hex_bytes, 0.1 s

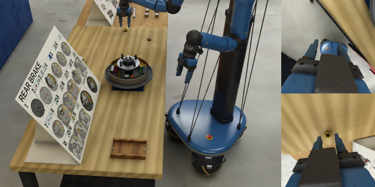R -113 1131 2123, 0 100 -1, -99 0 17, 44. L 208 1089 1476, -18 98 -11, -51 0 86, 65. Base. Camera 2038, -1 63 78, 100 1 0

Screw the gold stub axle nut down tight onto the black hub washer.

8017FD80480080080088D8008008008008008004FF800800800
